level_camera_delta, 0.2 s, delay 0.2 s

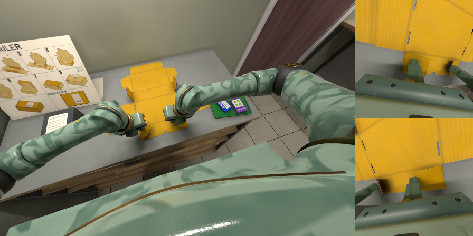R -23 506 260, -30 94 14, 93 25 27, 0. L -158 507 220, 18 95 26, 92 -26 28, 0. Base. Camera 546, 0 88 47, 100 0 0

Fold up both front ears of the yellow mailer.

R502494500501499498501 L498493499500500502500 B500500500
